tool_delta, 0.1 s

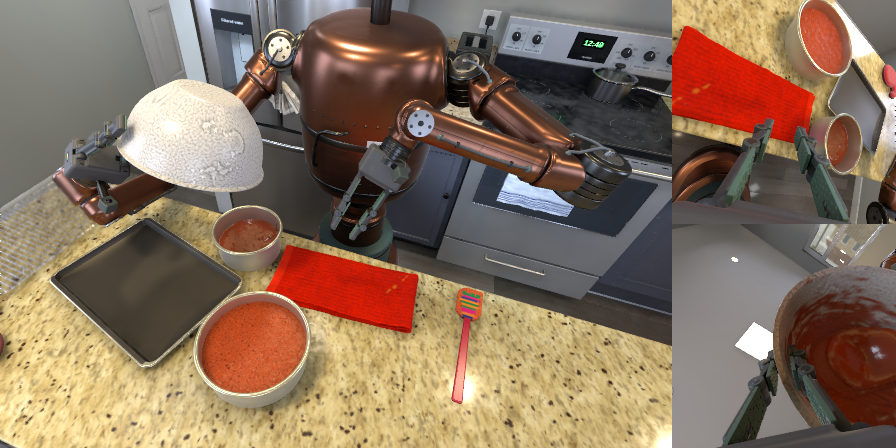R -322 320 534, 71 -65 -29, 69 55 47, 18. L 49 576 592, -47 83 -31, -88 -41 24, 37. Camera 712, 3 70 72, 100 -4 0

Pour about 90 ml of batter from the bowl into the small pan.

R498483510518491515483 L500500500
